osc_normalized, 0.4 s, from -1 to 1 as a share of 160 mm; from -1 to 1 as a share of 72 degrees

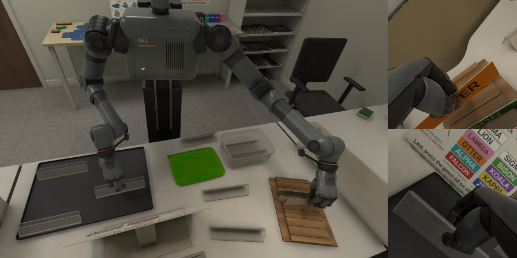R 401 -195 41, 0 1 -100, 96 28 1, 18, tips 17 30 123, 25 65 124, 6 64 124, -13 41 61. L 590 543 107, 1 1 -100, -98 20 -1, 0, tips 17 -40 123, 24 -54 125, 6 -53 124, -13 -51 121. Base. Camera 915 -9 814, -72 15 -68, 14 99 7

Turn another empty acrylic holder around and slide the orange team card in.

[-0.003, 0.011, -0.004, 0.002, -0.004, 0.435, 0.93, 0.000, 0.000, 0.000, 0.000, 0.000, 0.000, 0.000, 0.000, 0.000, 0.000, 0.000, 0.000, 0.000, 0.000, 0.000, 0.000, 0.000, 0.000, 1.00, 0.000, 0.000, 0.000, 0.000, 0.000, 0.000, 0.000, 0.000, 0.000, 0.000, 0.000, 0.000, 0.000, 0.000, 0.000]
